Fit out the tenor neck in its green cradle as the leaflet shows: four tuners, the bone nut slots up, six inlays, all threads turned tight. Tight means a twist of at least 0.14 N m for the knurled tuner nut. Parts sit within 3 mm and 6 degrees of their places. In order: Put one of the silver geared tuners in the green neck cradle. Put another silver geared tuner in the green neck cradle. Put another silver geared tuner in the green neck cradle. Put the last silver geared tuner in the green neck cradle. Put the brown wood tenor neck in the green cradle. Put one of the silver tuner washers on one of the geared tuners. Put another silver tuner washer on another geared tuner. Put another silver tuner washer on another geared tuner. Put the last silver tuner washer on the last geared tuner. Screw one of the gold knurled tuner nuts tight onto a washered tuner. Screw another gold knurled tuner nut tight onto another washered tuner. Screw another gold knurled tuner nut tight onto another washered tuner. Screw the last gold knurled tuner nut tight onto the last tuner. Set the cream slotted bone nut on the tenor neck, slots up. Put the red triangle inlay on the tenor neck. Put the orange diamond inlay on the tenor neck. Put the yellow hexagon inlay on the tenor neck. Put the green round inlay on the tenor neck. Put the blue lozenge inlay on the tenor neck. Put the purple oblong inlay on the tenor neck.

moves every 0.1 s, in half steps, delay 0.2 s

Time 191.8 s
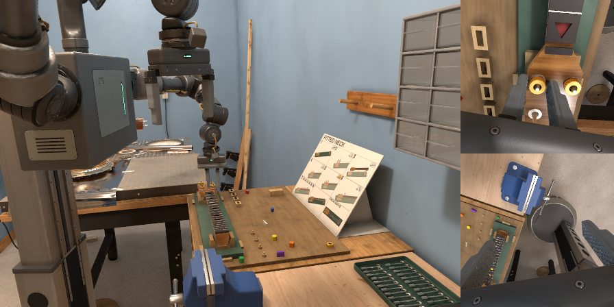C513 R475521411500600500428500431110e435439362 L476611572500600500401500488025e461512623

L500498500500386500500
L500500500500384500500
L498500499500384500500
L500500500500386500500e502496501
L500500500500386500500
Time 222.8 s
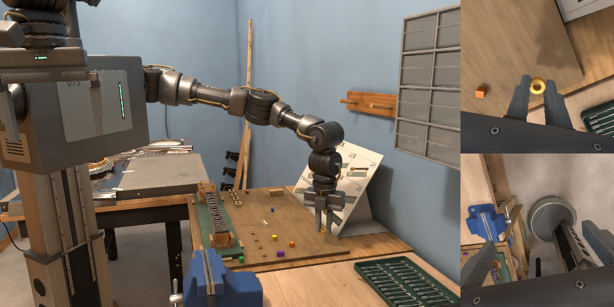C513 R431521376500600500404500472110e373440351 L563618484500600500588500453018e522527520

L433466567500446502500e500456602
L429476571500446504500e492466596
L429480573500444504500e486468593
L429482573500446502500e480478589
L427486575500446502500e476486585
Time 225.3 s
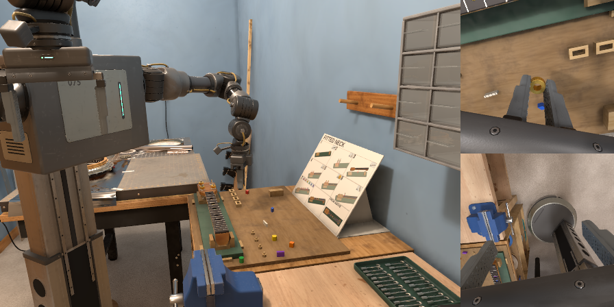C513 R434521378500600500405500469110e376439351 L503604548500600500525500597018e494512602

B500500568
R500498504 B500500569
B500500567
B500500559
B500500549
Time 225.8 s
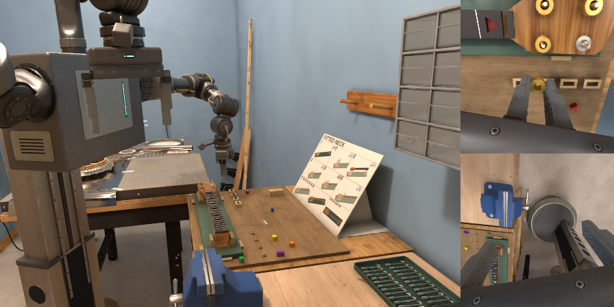C513 R458521394500600500415500448110e406439353 L484604575500600500502500600018e465512624

L501498498 B500500534
R499500497 B500500517
L501498496
R498500495 L502498494
hold
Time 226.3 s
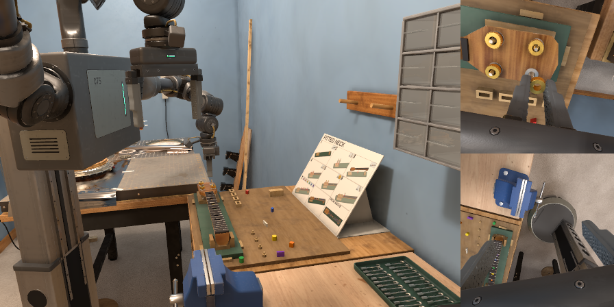C513 R469520404500600500422500437110e426439359 L471604588500600499488501599018e442512635

R499500497
hold
hold
L503506497
L507512494500502500500
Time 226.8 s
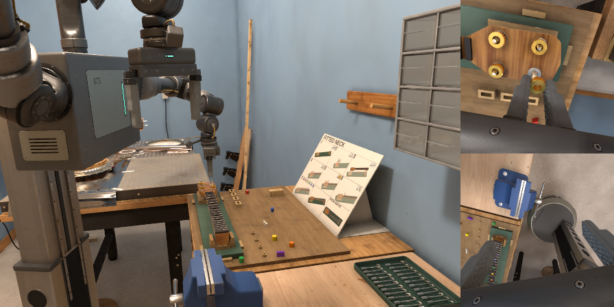C513 R469521403500600500422500437110e425439358 L472604587500600500489500599018e443512635

L507510494
hold
hold
hold
hold
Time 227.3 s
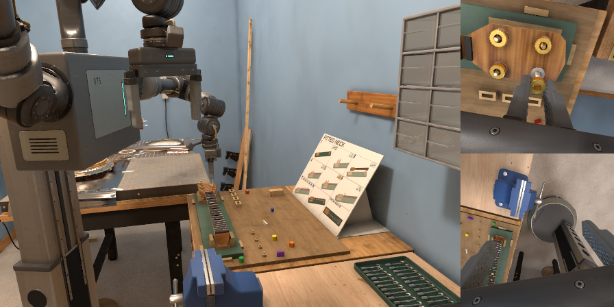C513 R469521403500600500422500437110e425439358 L473606586500600500490500599018e445513634

hold
hold
hold
L498504499
L498508499
L500510500501500498500
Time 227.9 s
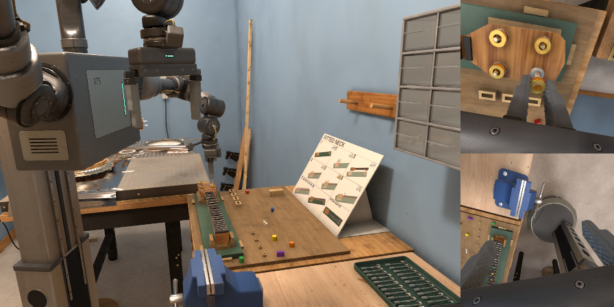C513 R469521403500600500422500437110e425439358 L473606586500600500490500599018e445513634

L500510500
L500510500
L498508499
L501508498
L501510498
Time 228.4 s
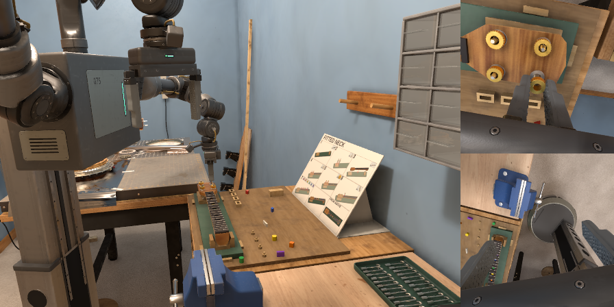C513 R469521403500600500422500437110e425439358 L473608586500600500490500599018e445514634

L500510500
L500510500
hold
hold
hold
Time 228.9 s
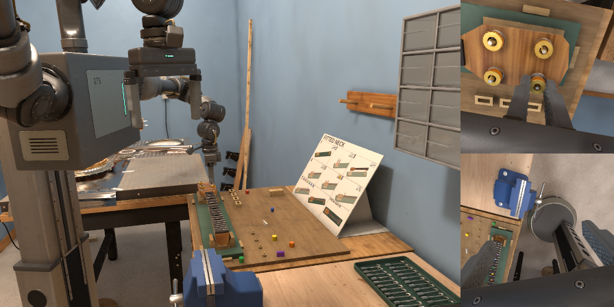C513 R469521403500600500422500437110e425439358 L473611586500600500490500599018e446515633

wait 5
L498500499500546500500
L498500499500592500500
L500500500500612500500
L500500500500614500500
L500500500502616501500
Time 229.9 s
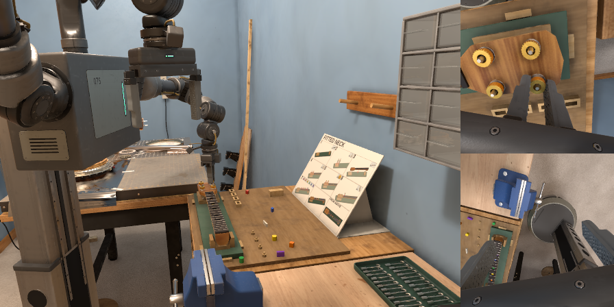C513 R469521403500600500422500437110e425439358 L473611586501600500531500595018e445515633

L500500500502616501500
L500500500500614500500e503494499
L500500500500614500500
L500500500500614500500
L500500500500616500500
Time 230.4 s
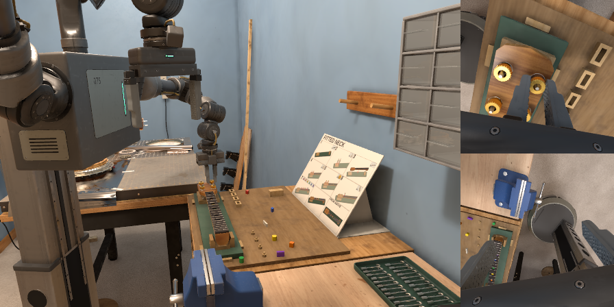C513 R469520403500600500422500437110e425439358 L473611586500600500598500520018e446515633

L500500500500614500500
L500500500500614500500
L500500500500614500500
L500500500501616498500e502492501
L500500500501616498500
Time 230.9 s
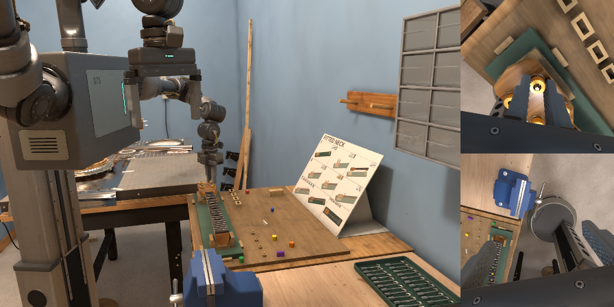C513 R469521403500600500422500437110e425439358 L473611586500600500574500433018e446515633

L500500500500614500500
L500500500500614500500
L500500500500614500500
L500500500500614500500
L500500500500614500500
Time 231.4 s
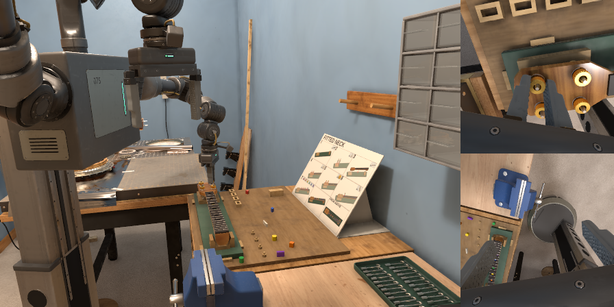C513 R469521403500600500422500437110e425439358 L473611586500600500468500405018e446515633

L500500500500616500500
L500500500500614500500
L500500500500616500500e505494498
L498500499500614500500
L500500500500616500500
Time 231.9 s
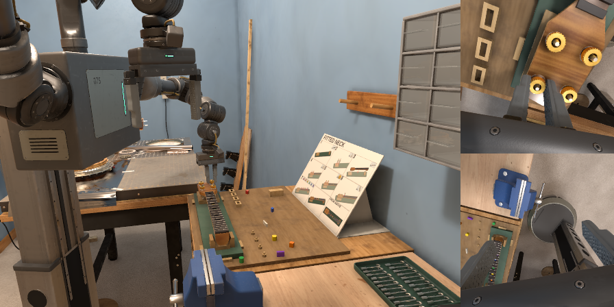C513 R469521403500600500422500437110e425439358 L473611586500600500402500479018e445515633

L500500500500608500510
L500500500500568500507
L498500499500526500500
hold
L500500500
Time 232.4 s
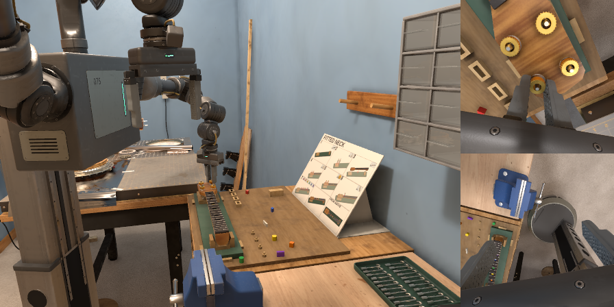C513 R469520403500600500422500437110e425439358 L473611586500600500419500558025e446515633

hold
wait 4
L500500500500454500500
L500500500500408500500
L500500500500386500500
L500500500500386500500e503496499
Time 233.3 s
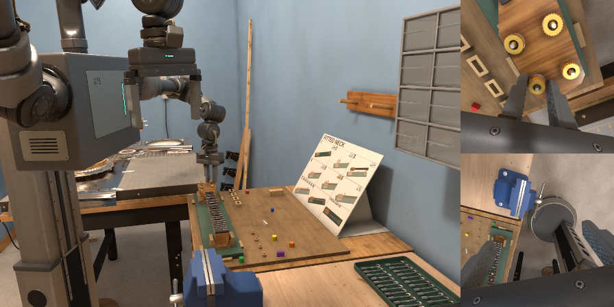C513 R469521403500600500422500437110e425439358 L473611586500600500408500540025e446515633

L498500499500384500500
L500498500500384500500
L500500500500384500500
L500500500500386500500
L500500500500386500500
